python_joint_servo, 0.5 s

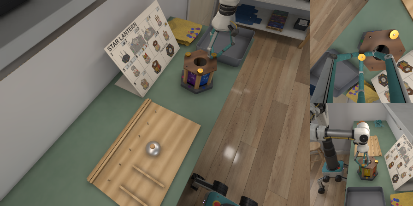R joints 44 90 -47 90 -90 85 166, 414 -559 153, 0 0 -100, 97 25 0, 19, tips 0 -15 199, 14 9 199, -15 8 199. Torso joints 372. Base. Camera 312 67 706, 33 -41 -85, -86 -51 -8
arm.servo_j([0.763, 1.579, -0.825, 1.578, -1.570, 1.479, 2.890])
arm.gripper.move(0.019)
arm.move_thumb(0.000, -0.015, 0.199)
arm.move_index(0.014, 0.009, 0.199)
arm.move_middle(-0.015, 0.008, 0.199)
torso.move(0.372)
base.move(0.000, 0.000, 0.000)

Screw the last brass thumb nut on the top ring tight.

arm.servo_j([0.762, 1.577, -0.825, 1.573, -1.570, 1.479, 2.859])
arm.gripper.move(0.022)
arm.move_thumb(0.000, -0.016, 0.199)
arm.move_index(0.016, 0.010, 0.199)
arm.move_middle(-0.016, 0.009, 0.199)
